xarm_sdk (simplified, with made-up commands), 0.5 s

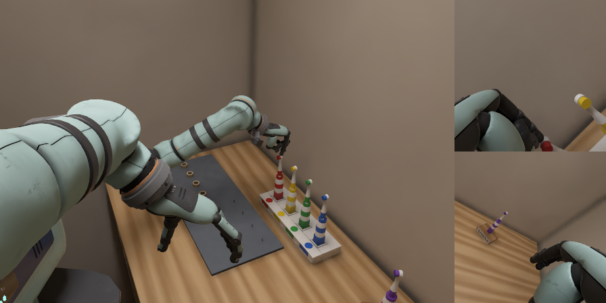R 341 32 1205, 0 0 -100, 100 0 0, 81, tips 13 -10 103, 18 89 104, 3 90 105. L 480 599 1002, 18 10 -98, -84 -50 -20, 0, tips 17 -37 68, 15 -37 103, 5 -37 63. Base. Camera 423 -310 1586, -10 84 -54, 99 10 -2
right.set_servo_cartesian([341.1, 31.8, 1204.5, -179.8, 0.2, 90.1])
right.set_gripper_position(850)
right.move_thumb(12.6, -10.3, 103.3)
right.move_index(17.8, 89.0, 104.3)
right.move_middle(3.4, 89.6, 105.3)
left.set_servo_cartesian([480.0, 599.0, 1001.6, -168.4, -0.3, -59.1])
left.set_gripper_position(0)
left.move_thumb(17.4, -37.2, 67.8)
left.move_index(15.1, -36.7, 102.9)
left.move_middle(4.7, -36.8, 62.8)
base.move(0.0, 0.0, 0.0)

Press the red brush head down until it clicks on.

right.set_servo_cartesian([341.2, 32.3, 1204.9, -179.8, 0.2, 90.1])
left.set_servo_cartesian([479.3, 602.7, 984.6, -168.8, -0.3, -59.1])
left.move_thumb(18.0, -37.3, 67.6)
left.move_index(14.7, -40.4, 104.6)
left.move_middle(4.7, -36.5, 63.0)
